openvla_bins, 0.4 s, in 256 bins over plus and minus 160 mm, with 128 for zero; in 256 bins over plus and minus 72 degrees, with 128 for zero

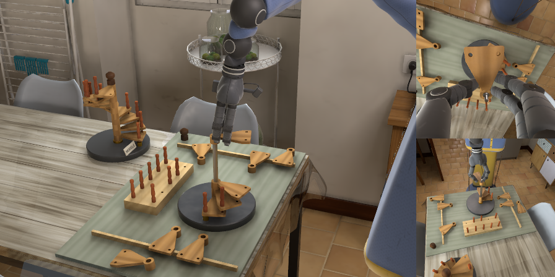R 45 -12 1576, -12 89 45, -21 42 -88, 26, tips 0 -25 176, 15 26 178, -15 22 178. Base. Camera 1735, -3 -89 -46

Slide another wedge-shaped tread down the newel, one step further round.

130 175 153 128 128 128 18 128 131 127 128 126 127 128 126 127 128 128 128
